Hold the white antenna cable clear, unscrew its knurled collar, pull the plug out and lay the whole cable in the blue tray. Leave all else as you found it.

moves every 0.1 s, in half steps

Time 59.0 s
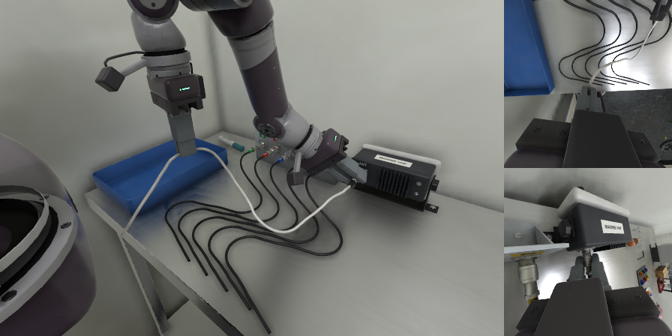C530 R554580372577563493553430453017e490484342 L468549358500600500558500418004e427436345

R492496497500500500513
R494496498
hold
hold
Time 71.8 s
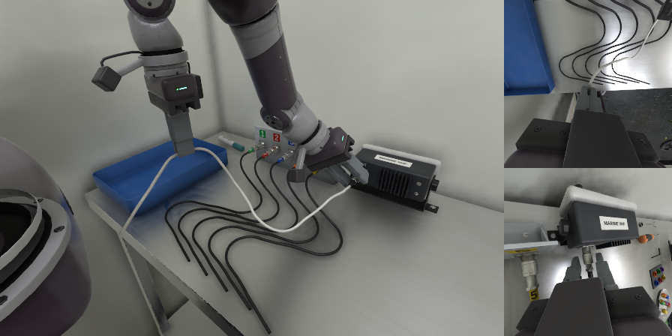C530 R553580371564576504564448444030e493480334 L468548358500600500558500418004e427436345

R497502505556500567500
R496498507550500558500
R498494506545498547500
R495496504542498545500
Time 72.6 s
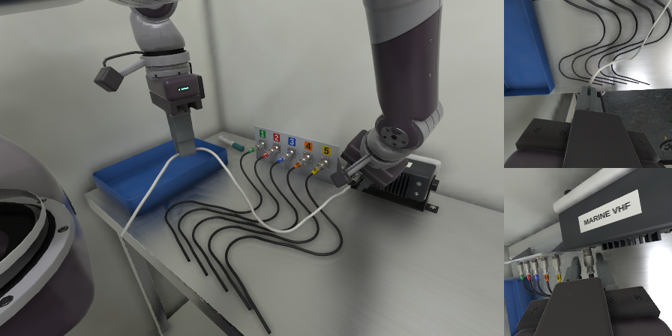C530 R551580374495576565564552443030e522477316 L468548358500600500558500418004e427436345

R494494501561498567500
R494492501561500567500
R496492499561500567500
R496492499558500564470
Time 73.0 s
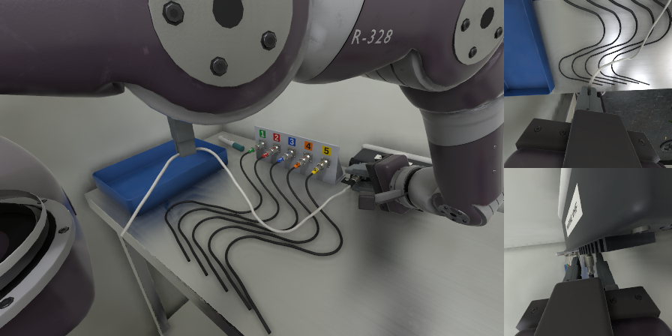C530 R551578374467533588527593475030e530505306 L468549358500600500558500418004e427436345

R495494497540500541500
R493494496519500518500
hold
R493496496499500497500
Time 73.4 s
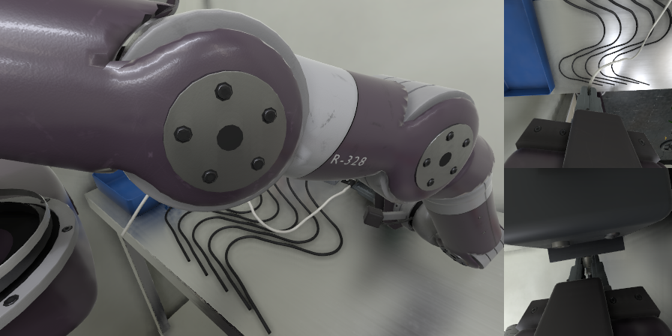C530 R551578374463511592509599492017e528522303 L468549358500600500558500418004e427436345

R495498497481500475500
R495502497459500450500
R496502495446500437500
R494502494444498436500
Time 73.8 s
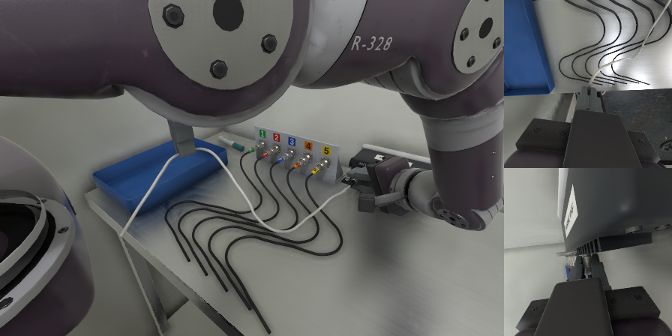C530 R551579374470538587532590471017e529497308 L468548358500600500558500418004e427436345

R496502492444498436500
R496500492446498437500
R496500492446498437500
R496498492446498437500
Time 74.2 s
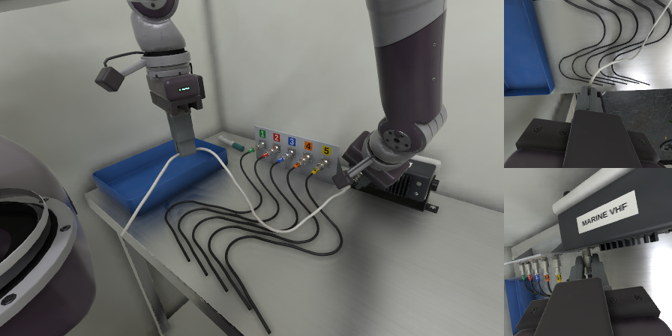C530 R552580373499578562566547441017e519474319 L468549358500600500558500418004e427436345

R496496492455498448500
R496496492465498462500
R494496491471498468500
R492496490469500467500e432530505 Le503502502
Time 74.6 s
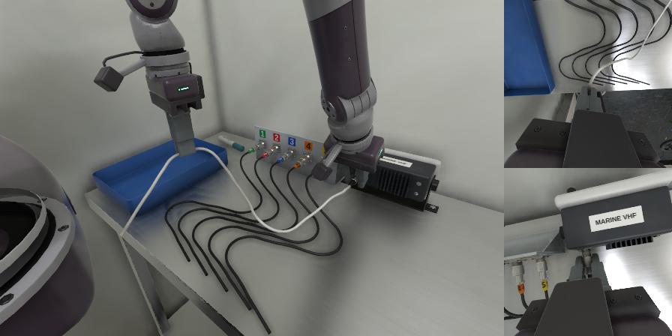C530 R553580372532589532575497434017e506471326 L468548358500600500558500418004e427436345

R492498490460500456500e425542515 Le505502503
R492496487449500444500e428550536 Le505500503
R497494493445500434500
R501494498449500436500
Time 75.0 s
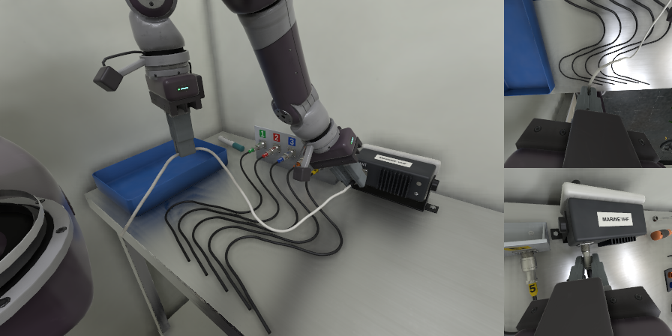C530 R552580370564577503565448445017e491481332 L468548358500600500558500418004e428436345

R501494503469502457500
hold
R499498502499500494500
hold
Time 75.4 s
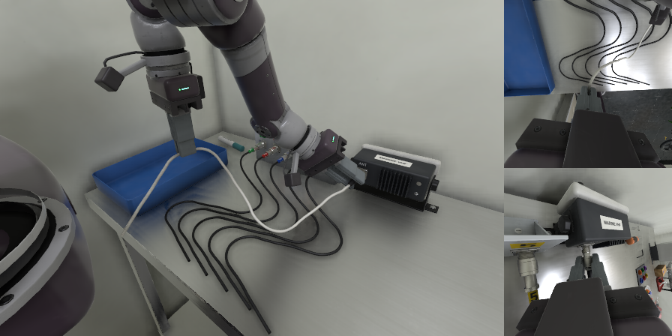C530 R553579370577563492553430453017e487489336 L468549358500600500558500418004e428436345

hold
hold
R496498499 L497498501
R490498491 L496496502
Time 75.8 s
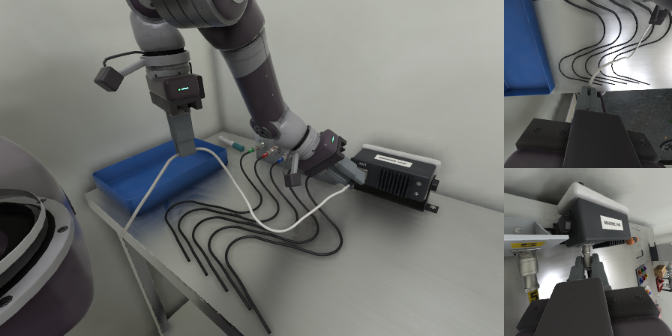C530 R553579370577563493553429453017e487489336 L468549358500600500558500418004e428436345

R483498482 L493492503
R476496474 L489488505
R468496469 L484484506
R471496468 L482480509
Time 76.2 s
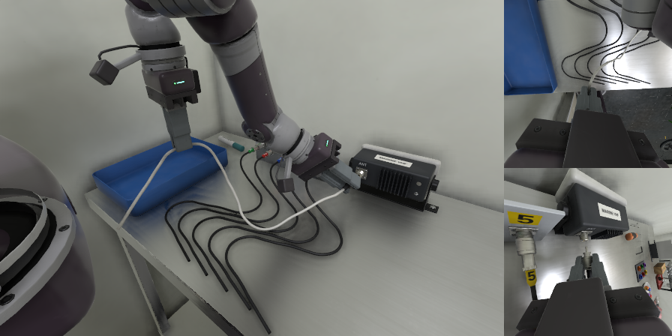C530 R548579365577563493553430453017e485486335 L466546359501600500558500418004e426434346

R475492473501500503500 L481478514500498500500
R476458489506496506500 L469482525502490501500
R474420502511492512500 L454484532502482501500
R468400515515490517500 L445484535500476500500
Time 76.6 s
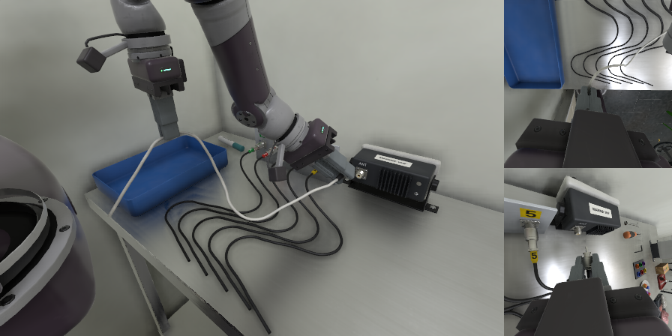C530 R543568364573568500560436452017e482475330 L459543365501600500565500424004e420431347

R460400524515490517500 L445484535500476500500
R446418544515488517500 L445486535502476501500
R437436561517488518500 L447486536501476503500
R428454574517490518500 L449488540501476503500
